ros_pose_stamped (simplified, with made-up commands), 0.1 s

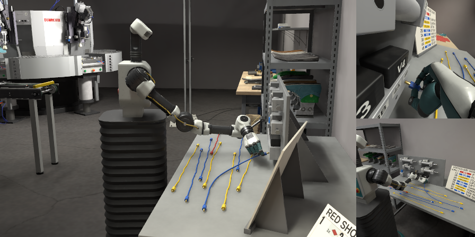R 641 -372 48, 43 -31 -84, -21 -95 25, 1, tips 19 35 105, 19 57 107, 6 45 63, -11 44 55, -22 42 51. Base. Camera 203 -2121 651, 1 97 -22, 100 -2 -1
pose: {position: {x: 0.6411, y: -0.3721, z: 0.0476}, orientation: {x: 0.958, y: -0.072, z: 0.237, w: 0.146}}
gripper: {position: 0.0011}
thumb: {thumb_x: 0.0190, thumb_y: 0.0352, thumb_z: 0.1050}
index: {index_x: 0.0185, index_y: 0.0573, index_z: 0.1071}
middle: {middle_x: 0.0062, middle_y: 0.0452, middle_z: 0.0628}
ring: {ring_x: -0.0106, ring_y: 0.0437, ring_z: 0.0553}
little: {little_x: -0.0218, little_y: 0.0415, little_z: 0.0506}
base: {forward: 0.0000, left: 0.0000, turn_left: 0.000}

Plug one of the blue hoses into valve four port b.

pose: {position: {x: 0.6415, y: -0.3723, z: 0.0458}, orientation: {x: 0.958, y: -0.072, z: 0.236, w: 0.146}}
gripper: {position: 0.0000}
thumb: {thumb_x: 0.0210, thumb_y: 0.0512, thumb_z: 0.0965}
index: {index_x: 0.0221, index_y: 0.0413, index_z: 0.0986}
middle: {middle_x: 0.0063, middle_y: 0.0443, middle_z: 0.0625}
ring: {ring_x: -0.0108, ring_y: 0.0439, ring_z: 0.0548}
little: {little_x: -0.0215, little_y: 0.0415, little_z: 0.0506}
base: {forward: -0.0001, left: -0.0001, turn_left: 0.000}
